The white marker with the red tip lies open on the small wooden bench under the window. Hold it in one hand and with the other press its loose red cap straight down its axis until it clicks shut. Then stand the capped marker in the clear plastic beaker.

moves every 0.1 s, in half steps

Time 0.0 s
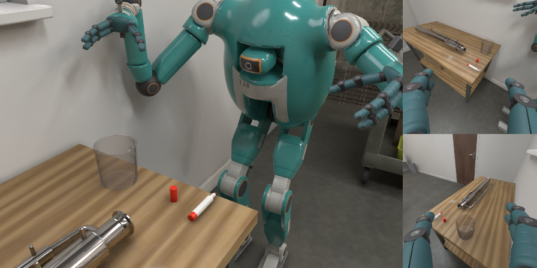C527 R438553494495535406400492502126t500425646i512574647m488574647e450606564 L572563419414551499497497600126t500575645i512426647m488426647e646589465

Rt500501500i500499500m500499500 Lt500499500i500501500m500501500
R503508490498496504500t500509500i500491500m500491500e502508513 L490508503502496496500t500491500i500509500m500509500
R506524475496490511500t500512500i500488500m500488500e506516531 L472522506506490491500t500488500i500512500m500512500
R510542457493482518500t500511500i500489500m500489500e518528534 L453538510508484484500t500489500i500511500m500511500
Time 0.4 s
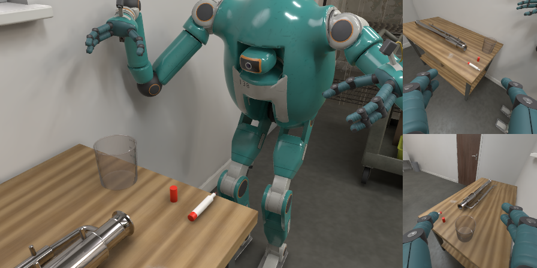C527 R439556490498533406401487498112t500435646i512564647m488564647e450607567 L568567420417555496492495600112t500565646i512436647m488436647e646589465

R512554443490476523500t500508499i500490499m500490499 L435550514510478480500t500492500i500511500m500511500
R516564431487472530500t500507500i500489500m500489500 L424560515512472476500t500493500i500511500m500511500
R519572423485468534500t500506500i500489500m500489500 L413570518514468472500t500494500i500511500m500511500e466494475
R521576419486466535500t500506500i500488500m500488500 L406574518516466471500t500494500i500511500m500511500e446494465
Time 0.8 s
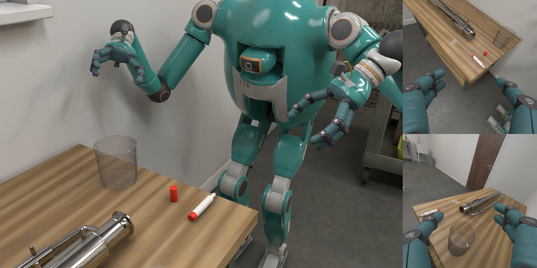C527 R442568477510526404407467481093t500442646i512553647m488553647e458615570 L553579423428569487473490596093t500558646i512447647m488447647e642588462

R523578418490464537500t500507500i500489500m500489500 L406574518516466471500t500494500i500511500m500511500e427494460
R527576420497466540500t500508500i500489500m500489500 L406574518516466471500t500493500i500511500m500511500e410498460
R533574425504468539500t500508500i500488500m500488500 L406574518517466470500t500492500i500511500m500511500e392502466
R540570433512470539500t500509500i500488500m500488500 L406574518517466470500t500491500i500512500m500512500e381504475
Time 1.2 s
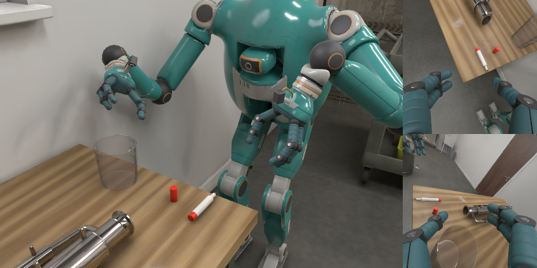C527 R450587458528532409431441458069t500452646i512538647m488538647e459615566 L531597427452586481444488582070t500549646i512461647m488461647e623588454

R544566442520472537500t500509500i500494500m500494500 L406574518516466471500t500491500i500510500m500510500e374504485
R547560452530478537500t500509500i500495500m500495500 L406576518514466469500t500491500i500505500m500505500e374496489
R547550462535484536500t500510500i500496500m500496500 L406574518514466469500t500491500i500504500m500504500e375480494
R548544471538488534500t500500499i500498500m500498500 L414568515514470472500t500489500
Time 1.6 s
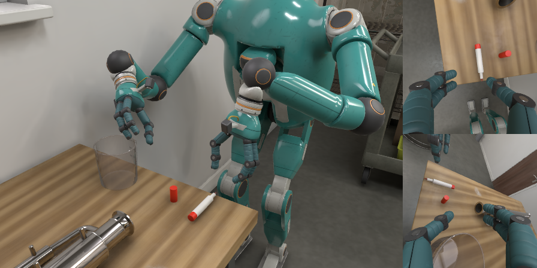C527 R460600448529558424455438435051t500463646i512531647m488531647e455607556 L512613430478596482424494564052t500538646i512469647m488469647e596586451

R548540477541492532500t500508498i500491498m500491498 L427558513512474479500t500493499i500508499m500508499
R544534482539494528500t500505500i500499500m500499500 L447546510508480484500t500497500i500501500m500501500
R538528484531496524500t500505500 L463532508506486488500t500498500
R529522488523496518500t500503500i500499500m500499500 L478518504505492494500
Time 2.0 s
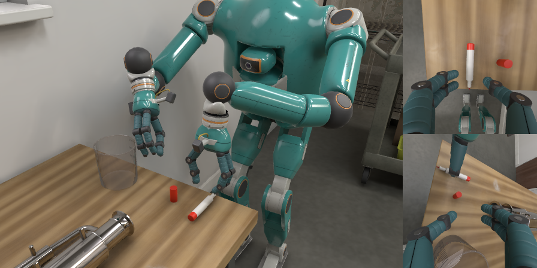C527 R468607445518580443469449419044t500468645i512529647m488529647e455599544 L501622432492599487415500553044t500532646i512471647m488471647e578584455

R521514492517498512500t500501500i500502500m500502500
R512506496510498507500i500501500m500501500
R506504498 L500498500
hold
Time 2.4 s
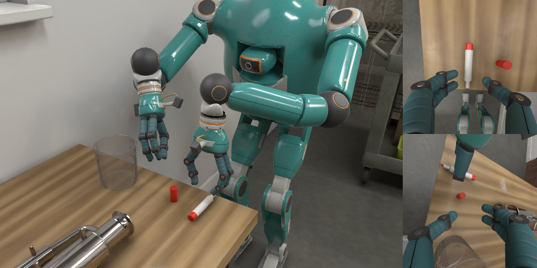C527 R470609444515584449472454416044t500468645i512529647m488529647e456596540 L501623432492599487415500553044t500531646i512471647m488471647e576584455

R500500500500500500500
Lt500498500i500501500m500501500
L502506499t500496499i500503499m500503499
L500514497t500491498i500507499m500507499
L499522496t500496499i500503499m500503499
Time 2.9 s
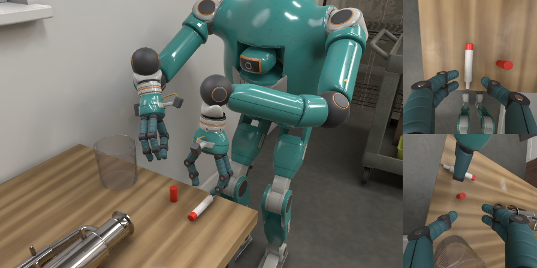C527 R470609444515584449472454416044t500468645i512529647m488529647e456596540 L501624432492599487415500553037t500528645i512473646m488473646e577584456

L500528493t500501500i500500501m500500501
L500532493497498500500t500503501i500498501m500498501
L499532496
L500526500500500500500
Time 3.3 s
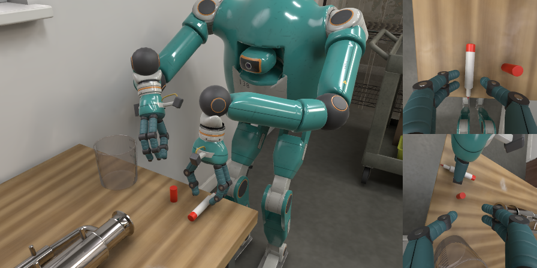C527 R470609444515584449472454416044t500468645i512529647m488529647e456596540 L501630430492599486415501552037t500528645i512473647m488473647e577586456

L500518500
L500510500
hold
hold
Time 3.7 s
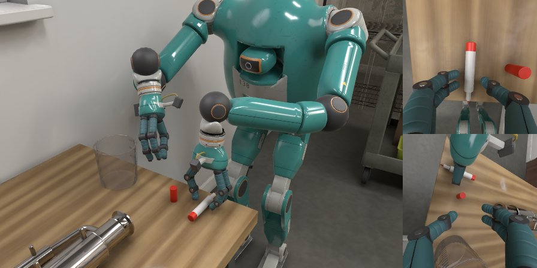C527 R470609444515584449472454416044t500468645i512529647m488529647e456596540 L501633430492599486415500553036t500528645i512474647m488474647e577587457

Lt500499500i500502500m500502500
L500500500t500498499i500503499m500503499
L499502498t500494499i500505499m500505499
L499506498t500498500i500502500m500502500
L498508501t500492498i500507498m500507498
L500512500t500501500i500499500m500499500
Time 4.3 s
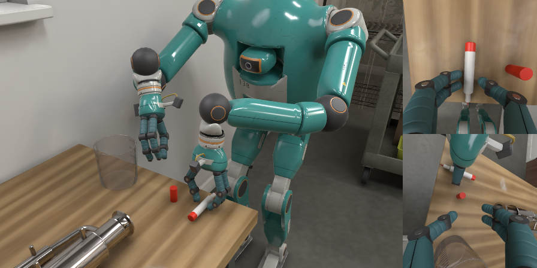C527 R470609444515584449472454416044t500468645i512529647m488529647e456596540 L500634430492599486415500553029t500524645i512478646m488478646e577587457

L500512500t500494499i500505499m500505499
L500500500t500503501i500498501m500497501
Lt500502501m500497502
Li500497501m500496502
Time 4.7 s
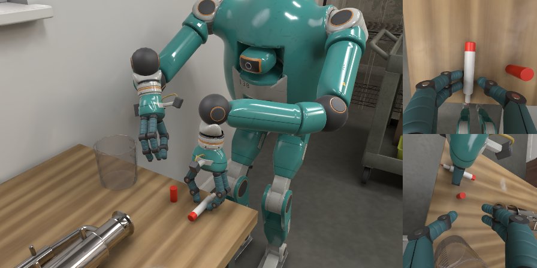C527 R470609444515584449472454416044t500468645i512529647m488529647e456596540 L500634430492599487415500553027t500523645i512478646m488479646e577587457

Lm500496502
hold
Lm500496501
Lt500499500i500502500m500499501
L502504499t500496500i500505500m500504501
L502506499
L500508500t500496500i500505500m500505500
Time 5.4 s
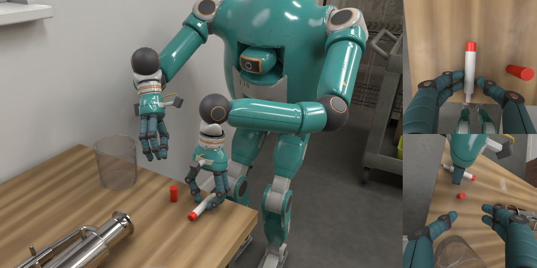C527 R470609444515584448472454416044t500468645i512529647m488529647e456596540 L501634430492599486415500552022t500520645i512481647m488481647e577587457

Lt500496500i500505500m500505500
Lt500496500i500505500m500505500
Lt500496500i500505500m500505500
Lt500496500i500505500m500505500
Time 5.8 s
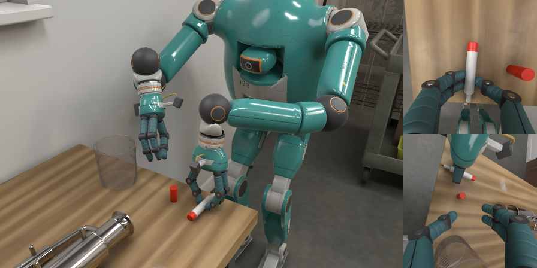C527 R470609444515584449472454416044t500468645i512529647m488529647e456596540 L501634430492599486415501552016t500517645i512485647m488483647e577587457

Lt500501500i500500499m500505500
Li500500499m500505500
Lt500498500i500503499m500501500
Lt500488496i500510497m500507498
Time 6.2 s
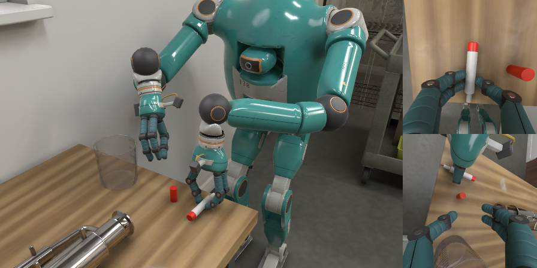C527 R470609444515584449472454416044t500468645i512529647m488529647e456596540 L501634430492599486415501552015t500517646i512486647m488484647e577587457

Lt500480491i500516494m500513495
Lt500476488i500519492m500518493
Lt500478489i500519492
hold
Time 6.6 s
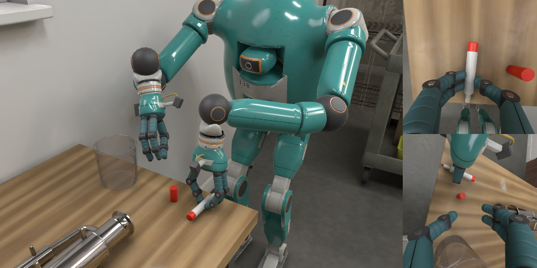C527 R470609444515584449472454416044t500468645i512529647m488529647e456596540 L500634430492599486415501552011t500514645i512487646m488485646e577587457

R505504496505500504500 L500490503i500520492
R514512492512498509500 L501468502
R526518488519496516500 L502442496508494504500
R535524484524494519500 L505432496518486507500
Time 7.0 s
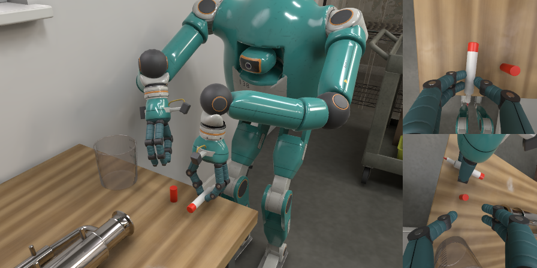C527 R473611443510589456476459412044t500468645i512529647m488529647e458593535 L501628430491599488414498551011t500514645i512487647m488485646e577585456

R535526484527496520500 L508448494529478508500
R534524485524496519500 L510472490537474510500
R527518490519496516500 L510488490540472510500
R520514493514498512500 L510492490541470512500
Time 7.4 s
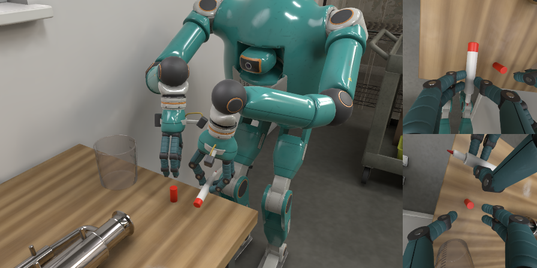C527 R480617440498596474485474405044t500468645i512529647m488529647e465586525 L503620429483598514407479529011t500514645i512487647m488485646e577581454

R509508496509498508500 L510494490541468512500
L512494489541470512500
L510494490540470510500
L510494490540470510500
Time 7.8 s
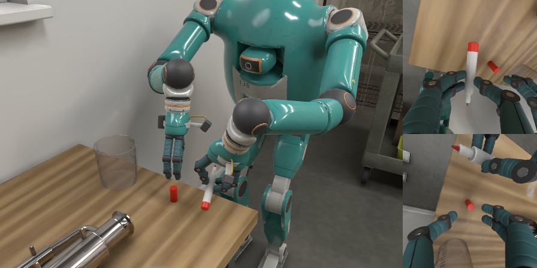C527 R481617440496597476486476404044t500468645i512529647m488529647e467585523 L504618428469587537406467499011t500514645i512487647m488485646e578581453

L510494490541470512500e505510504
L513494490541470512500
L511494492541470512500
L511494492541470512500
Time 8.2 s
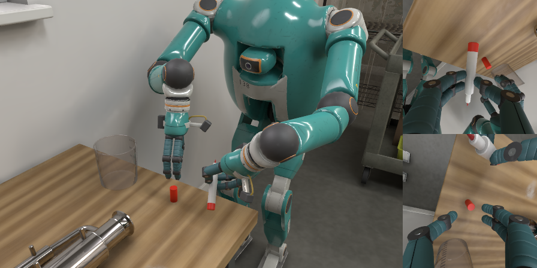C527 R481617440496597476486476404044t500468645i512529647m488529647e467585523 L506616426452570553413464468011t500514645i512487647m488485646e580583454

L512496493541470512500t500479490i500520490
L512494493540470510500
L511494492540468510500
L510494493541468512500
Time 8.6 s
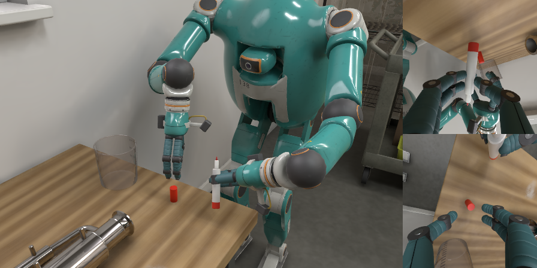C527 R481617440496597476486476404044t500468645i512529647m488529647e467585523 L508614424434548558426472439011t500515645i512487647m488485646e585588455

L511496494542470513500
L511496494540470513500
L509506496536474511500
L508518497532478509500
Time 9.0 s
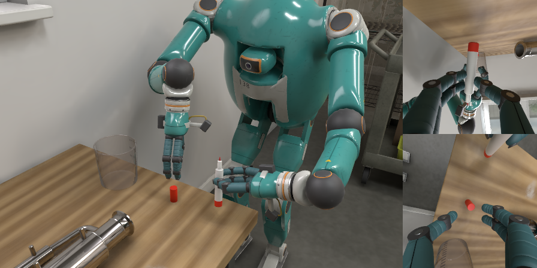C527 R481617440496597476486476404044t500468645i512529647m488529647e467585523 L510614423419526553443486419011t500515645i512487646m488485646e590597459

L504530499521486504500
L503536500510494503500
L500526500501498502500
hold
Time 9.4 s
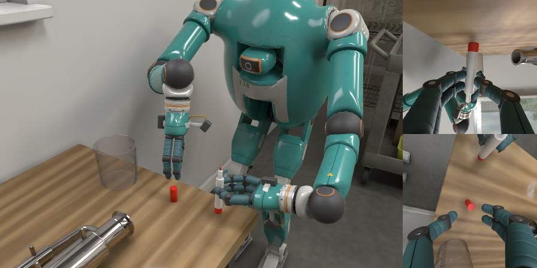C527 R481617440496597476486476404044t500468645i512529647m488529647e467585523 L511620423416520551447491416011t500515645i512487646m488485646e591600461

L500502500
hold
Rt500501500i500498500m500498500
R500506500t500503500
R499514498t500500501i500499500m500499500
R496524498t500503500i500497500m500497500
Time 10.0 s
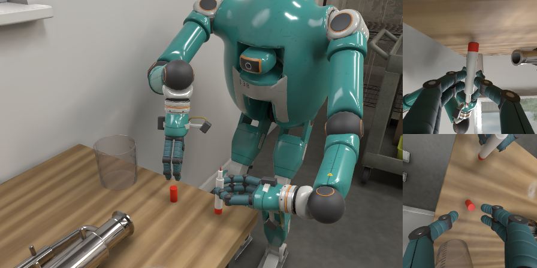C527 R481619440496597476486476404041t500470645i512528647m488528647e467585523 L511620423416521550447491416011t500515645i512487646m488485646e591600461

R495530496500500497500t500501500i500499500m500499500
R495534496i500501500m500501500
R496536498i500501500m500501500
R497536500
